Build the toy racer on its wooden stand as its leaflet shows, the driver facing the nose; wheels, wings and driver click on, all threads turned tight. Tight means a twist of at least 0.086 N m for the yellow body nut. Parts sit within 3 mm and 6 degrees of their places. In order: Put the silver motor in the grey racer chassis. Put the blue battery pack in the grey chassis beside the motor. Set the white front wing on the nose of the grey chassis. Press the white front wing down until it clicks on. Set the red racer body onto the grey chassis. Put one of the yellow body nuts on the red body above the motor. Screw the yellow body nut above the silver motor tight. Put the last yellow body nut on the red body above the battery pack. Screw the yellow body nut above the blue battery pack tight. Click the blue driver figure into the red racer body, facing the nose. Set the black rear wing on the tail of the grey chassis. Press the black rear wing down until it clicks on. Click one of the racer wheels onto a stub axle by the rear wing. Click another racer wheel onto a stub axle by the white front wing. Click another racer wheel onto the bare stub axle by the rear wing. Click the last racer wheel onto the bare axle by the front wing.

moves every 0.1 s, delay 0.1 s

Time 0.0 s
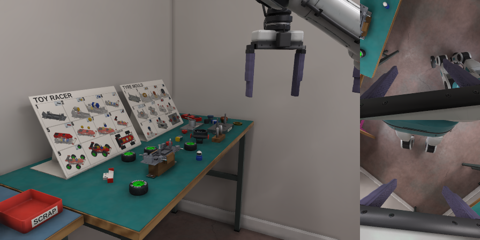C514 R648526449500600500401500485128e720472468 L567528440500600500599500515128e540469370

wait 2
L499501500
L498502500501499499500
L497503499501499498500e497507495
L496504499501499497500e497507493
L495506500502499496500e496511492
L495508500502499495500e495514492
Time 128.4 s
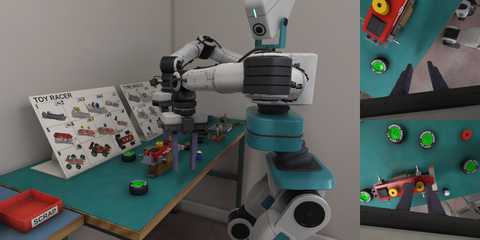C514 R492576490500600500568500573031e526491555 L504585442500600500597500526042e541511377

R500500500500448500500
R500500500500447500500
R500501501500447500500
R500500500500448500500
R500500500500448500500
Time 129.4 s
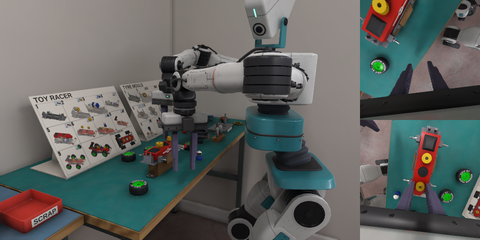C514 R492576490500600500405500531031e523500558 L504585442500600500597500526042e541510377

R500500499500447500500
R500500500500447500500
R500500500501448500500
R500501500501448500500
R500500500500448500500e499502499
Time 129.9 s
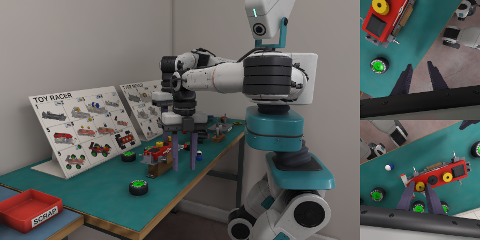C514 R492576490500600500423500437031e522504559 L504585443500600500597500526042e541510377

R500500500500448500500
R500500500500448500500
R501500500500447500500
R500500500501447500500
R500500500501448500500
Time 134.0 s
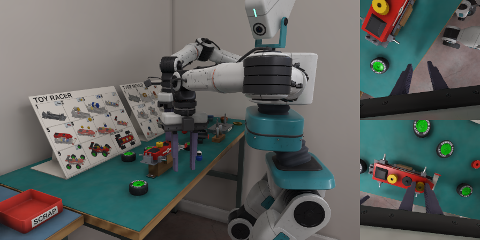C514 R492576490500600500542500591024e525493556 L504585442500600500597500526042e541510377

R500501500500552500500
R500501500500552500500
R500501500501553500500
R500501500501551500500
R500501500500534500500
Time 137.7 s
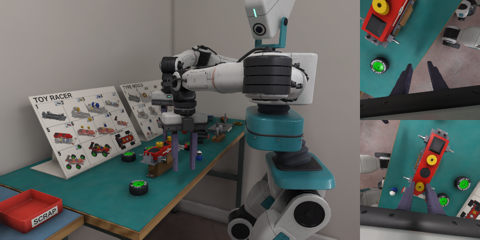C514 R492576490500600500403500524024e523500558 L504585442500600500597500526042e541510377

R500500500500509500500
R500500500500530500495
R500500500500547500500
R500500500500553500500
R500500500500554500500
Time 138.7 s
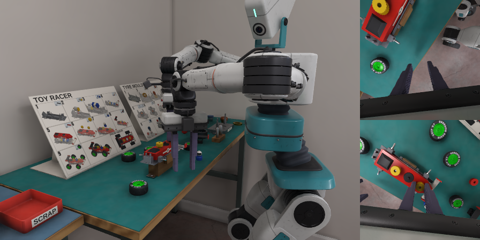C514 R492576490500600500511500599024e525494556 L504585442500600500597500526042e541510377

R500500500500554501500
R500500500500554501500
R500500500500554500500
R500500500500555500500
R500500500500548500500
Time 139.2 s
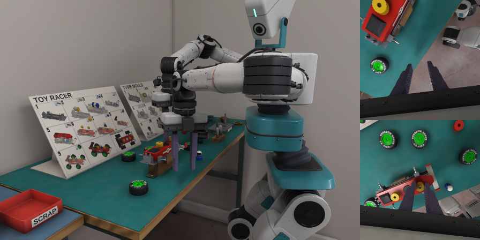C514 R492576490500600500591500542024e527489553 L504585442500600500597500526042e541510377

R500500500500530500500
R499500501500514500500
R500500500500506500500
hold
hold
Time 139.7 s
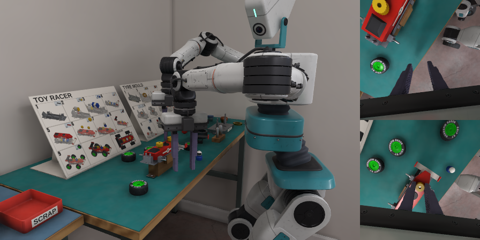C514 R492576490500600500600500493024e528487552 L504585442500600500597500525042e541510377

R499500500500500500510
hold
hold
hold
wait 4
R501485500
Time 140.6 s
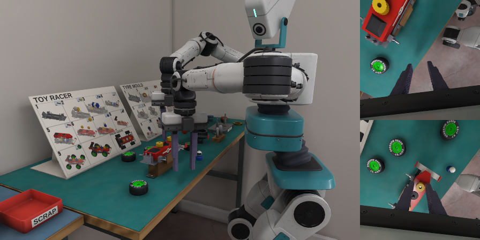C514 R492576490500600500600500493034e528487552 L504585442500600500597500526042e541510377

R502472502500497500500
R506476512500484501500
R512489523500471500500
R514498527500465499500
R515502527500464499500
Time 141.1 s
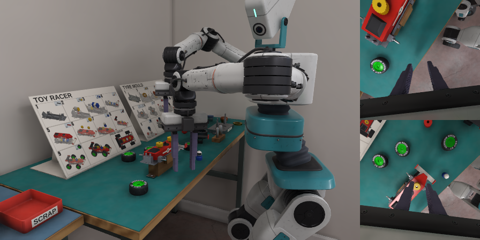C514 R495567495499600500599501516034e530481559 L504585442500600500597500525042e541510377

R515504528500464500500
R515504528500464500500 L501500502
R515504527501464499500 L504500515500503500500
R514503527501464499500e505502528 L508500530500507500500
R514503528500464499500 L512500541500510500500
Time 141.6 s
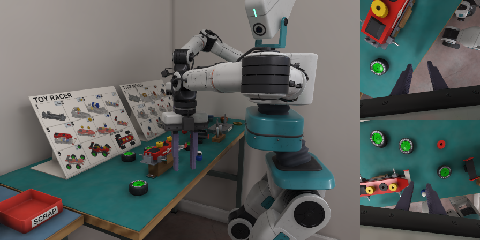C514 R503569510499600500565500576034e531482578 L505585445500600500597500524042e539510379

R514503528500463500500 L514500547500511500500
R515504527501463500500 L514501549500511500500e461487540
R515504527501464500500 L514501550500512499500e463486542
R514503527500464499500 L515500549501512499500e467490547
R514503528500464499500 L515500549501511500500e471493549
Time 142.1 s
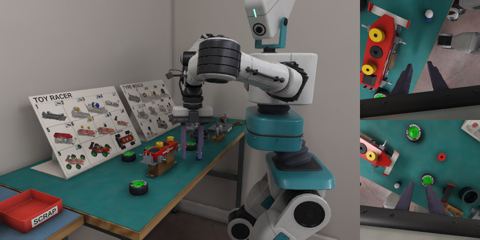C514 R511571525499600500500500600034e535485595 L512586470500600499600500503042e519503398

R515504528501464500500 L514500550501511500500e475493551
R515504527501464500500 L514500549501511500500
R514503527500464499500 L513500543501510500500
R514503527500463499500 L510500534501508500500
R515504527501463500500e520508526 L505500519501505500500
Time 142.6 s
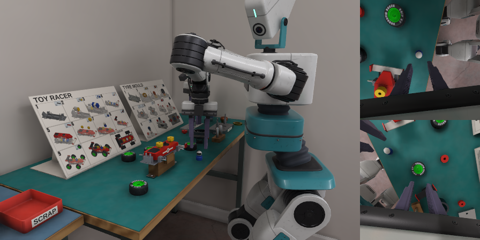C514 R519572541500600500436500577034e543491611 L520586497500600499598500482042e506500426

R514503527501465500500 L501500506
R512502523500469499500
R510503519500474499500
R506502511501485500500
hold
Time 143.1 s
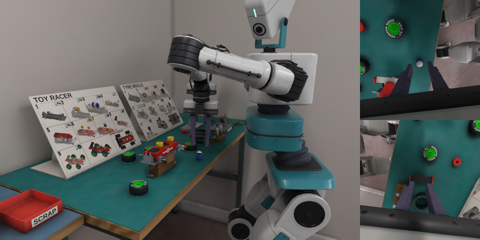C514 R526574555500600499403500526034e554497624 L521586502500600500598500478042e504500431

R500500500
hold
R500500500500500500500 L500502500
L499511498
L498521497500501500500
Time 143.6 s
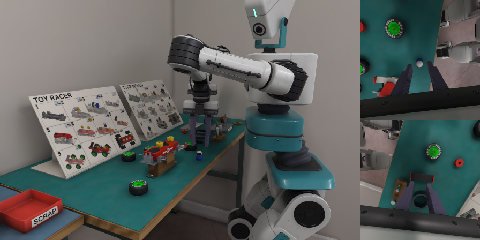C514 R526574555500600500402500521034e554497625 L521586502500600500598500478042e504500431

L498524498
L499523499
L500519500e498507505
L501514500
L500507500
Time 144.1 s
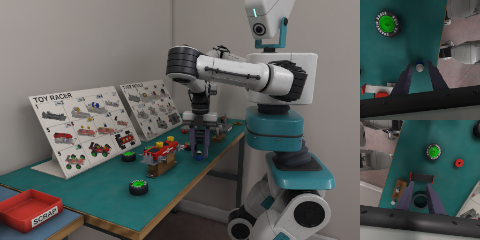C514 R526574555500600500402500521034e554497624 L520598501500600500597500477042e503506432

hold
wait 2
L500499500500500500460
L500500500500500500460
L500500500500500500460
hold
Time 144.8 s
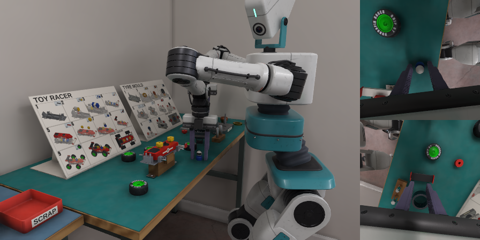C514 R526574555500600500402500521034e554497624 L520600501500600500597500477042e503507432

L500500500500500500460
hold
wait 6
L501485500500498500500
L502472498500494500500
L507474492500482500500
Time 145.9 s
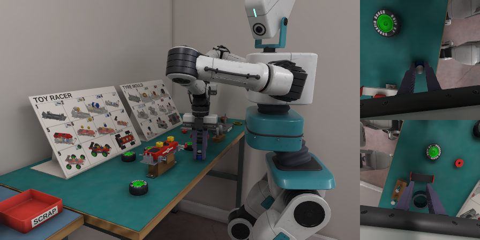C514 R526574555500600500402500521034e554497624 L521597501500600500598500478024e503506432

L512483488500470499500
L513488486499465499500e505489490
L512489487499465499500e506487491
L509490487500465500500e507488490
L506490487500464500500
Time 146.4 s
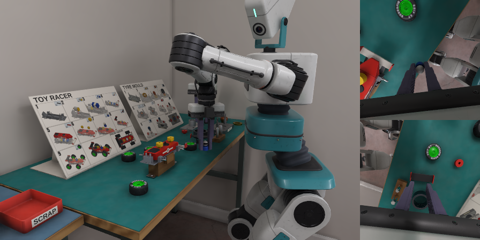C514 R526574555500600500402500521034e554497624 L526587495500600500595500530024e506498426

L502490488500464499500
L498490490500465499500
L495490490499464500500
L491490491499464500500e508490488
L487490492500465500500e509491487
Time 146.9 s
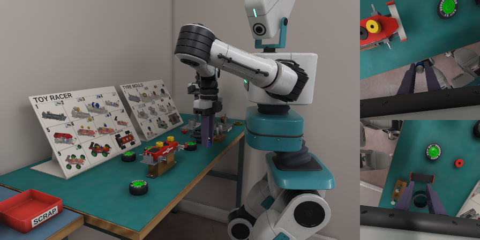C514 R526574555500600500402500521034e554497625 L527581489500600500554500584024e510494418

L484490492500465500500e508494487
L481490492500465500500e508494489
L477490493500464500500
L472490495500464500500
L469490495499465500500
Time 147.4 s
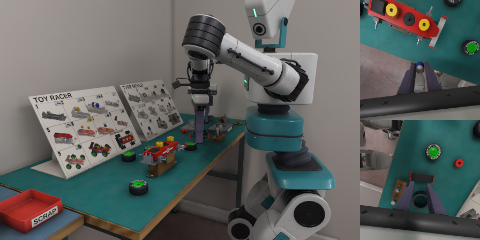C514 R526574555500600500402500521034e554497625 L517576484500600500489500599024e515490411

L466490496499465500500
L463490496500465501500e503494501
L460490497500465501500e501494503
L460492498500467501500e498497506
L469504498500475501500e496501507
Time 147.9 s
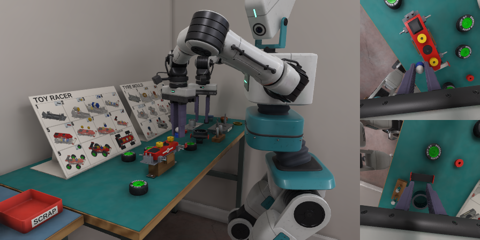C514 R526574555500600500402500521034e554497624 L497570482501600500428501570024e516488411

L481514498500484501500
L491511499500492501500
L497504500
hold
hold
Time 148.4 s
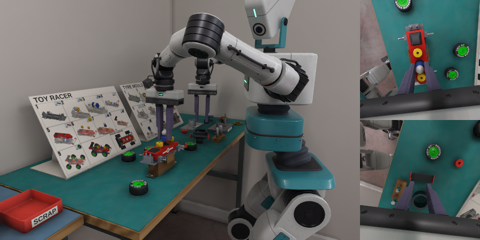C514 R526574555500600500402500521034e554497624 L488573481500600500412500547024e514490413

L501501501
L501502501
L501503500
L501504500
L500505500
L500505500
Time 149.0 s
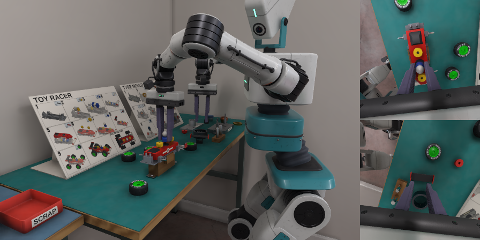C514 R526574555500600500402500521034e554497624 L488574481500600500412500547024e514490413

L500504500
L500504500
hold
L500501500
hold
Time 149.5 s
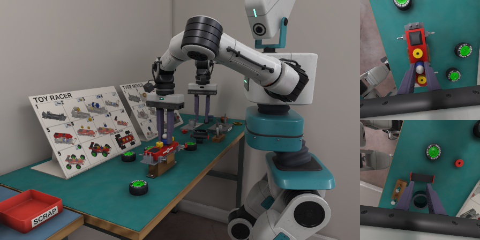C514 R526574555500600500402500521034e554497624 L488577481500600500412500547024e513491413

hold
L500503500
L500507500
L500509500
L500512500
hold
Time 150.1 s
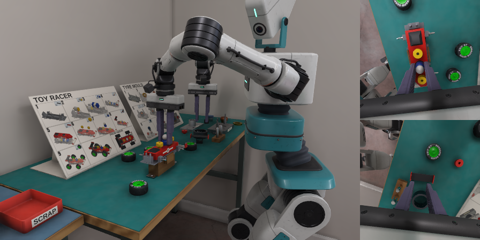C514 R527574555499600500402499521034e554497624 L488577481500600500412500547024e513492413

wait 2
L500511500
L500506500
L500501500
L500500500
hold
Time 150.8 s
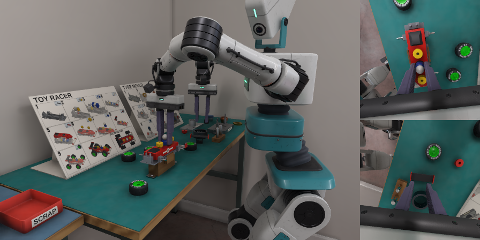C514 R526574555500600500402500521034e554497624 L488577481500600500412500547024e513492413

hold
hold
R500500500500500500540 L500500500500500499540
R500500500500500500540 L500500500500500500540
R500500500500500500540 L500500500500500500540
R500500500500500500540 L500500500500500500540
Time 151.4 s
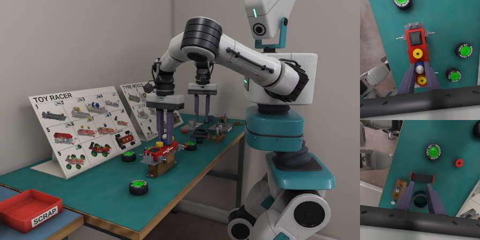C514 R526574555500600500402500521042e554497624 L488577481500600500412500547024e513492413

R500500500500500500540 L500500500500500500540
L500500500500500500533
hold
hold
hold
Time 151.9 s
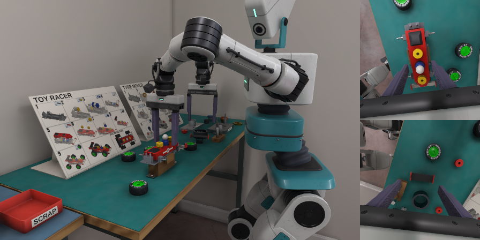C514 R526574555500600500402500521103e554497624 L488577481500600500412500547065e513492413

hold
R500502500 L500497500
R499508500 L500485500
R498515499500499499500 L502473500500503500500e506488499
R498518499 L508476499500516500500e507489496
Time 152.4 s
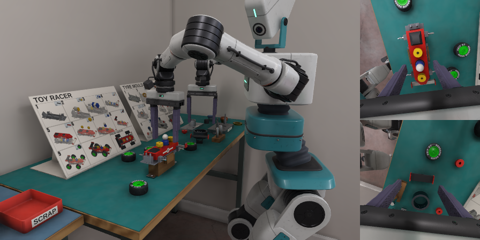C514 R526577555500600500402500521103e554498624 L488572481500600500412500548074e514491413

R498517499500499500500 L514484499500529499500
R499510499 L517493498500534499500
L518498498500535500500
L518500498500536500500
L517500499500536500500e502502495
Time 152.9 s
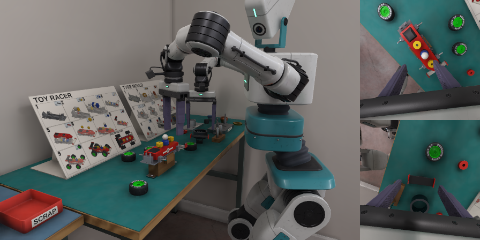C514 R525582555500600500402500520103e551501624 L496566481500600500452500588074e516489409

L517501498500535500500e503500496
L517500498500535500500
L517500498500536499500
L518501498499536499500
L518505498500535500500
